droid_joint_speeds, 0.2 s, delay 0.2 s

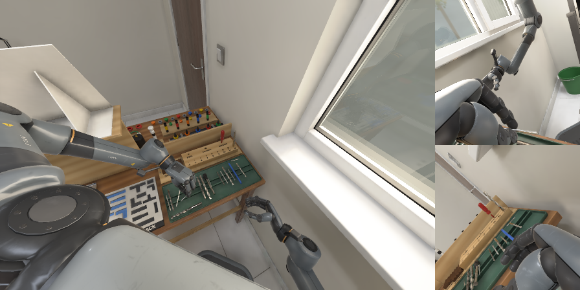R joints -22 29 -31 98 -59 30 154, 363 -19 57, -9 98 -18, 99 6 -16, 30, tips 17 23 123, 26 70 125, 6 70 124, -15 70 121. L joints 60 93 -113 110 -18 49 59, 318 229 96, -23 -28 -93, -2 96 -29, 0, tips 16 -39 123, 24 -53 125, 6 -44 69, -13 -41 62. Torso joints 700. Base. Head 20 48. Camera 124 27 669, 63 23 -74, 34 -94 0

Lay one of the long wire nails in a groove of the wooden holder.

[0.00, 0.00, 0.00, 0.00, 0.00, 0.00, 0.00, 0.68, 0.000, 0.000, 0.000, 0.000, 0.000, 0.000, 0.000, 0.000, 0.000, 0.000, 0.000, 0.000, -0.38, 0.16, 0.11, 0.08, 1.06, -0.22, -0.11, 1.00, 0.000, 0.000, 0.000, 0.000, 0.000, 0.000, 0.000, 0.000, 0.000, 0.000, 0.000, 0.000, 0.000, 0.000, 0.000, 0.00, 0.00, 0.00]
